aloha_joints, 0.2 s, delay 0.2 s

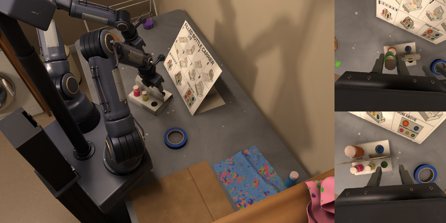R joints -68 56 -40 108 19 26 19, 418 37 192, 25 2 -97, 6 -100 0, 44. L joints 33 31 50 109 -59 53 39, 481 202 273, 26 -3 -97, -11 -99 0, 30. Torso joints 589. Base. Camera -164 -715 1250, 39 46 -80, 70 -71 -8
[0.575, 0.542, 0.865, 1.902, -1.027, 0.930, 0.687, 0.27, -1.182, 0.976, -0.698, 1.891, 0.339, 0.449, 0.325, 0.40, 0.589, 0.000, 0.000, 0.000]

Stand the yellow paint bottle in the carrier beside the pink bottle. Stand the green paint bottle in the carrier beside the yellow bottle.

[0.365, 0.484, 0.884, 2.086, -1.057, 0.960, 1.144, 0.24, -0.989, 0.837, -0.739, 2.029, 0.288, 0.345, 0.171, 0.40, 0.590, 0.000, 0.000, 0.000]
